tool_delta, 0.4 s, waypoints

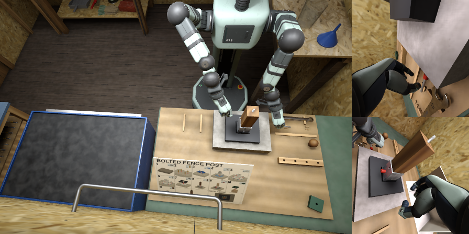R 148 909 401, 0 100 0, 56 0 -83, 20, tips 14 17 90, 14 62 92, 5 36 62, -8 34 56. L 474 1078 388, 55 83 -5, 10 -1 99, 13, tips 13 -22 104, 13 -57 105, 6 -37 62, -8 -34 55. Base. Camera 1136, -8 92 39, 100 9 0

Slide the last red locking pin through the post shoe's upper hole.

R500500500500500500499t500500500i500500500m500500500r500500499 L521500529499501499499t500500500i500501500m500500500r500500500 B500500500
